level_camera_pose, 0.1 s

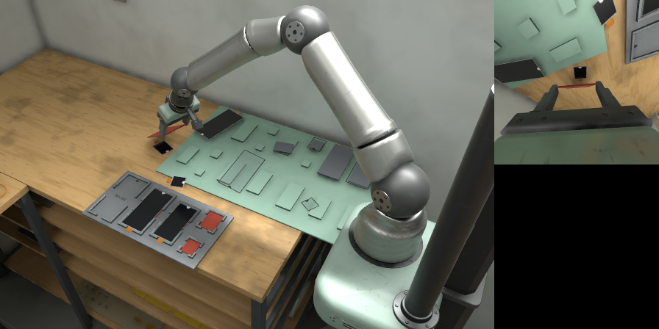R -228 866 1087, -28 91 32, -76 0 -65, 73. Base. Camera 990, -1 69 73, 100 1 0
R443717522472591532424500435073 B500500500

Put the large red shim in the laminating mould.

R443716522472591532424500435063
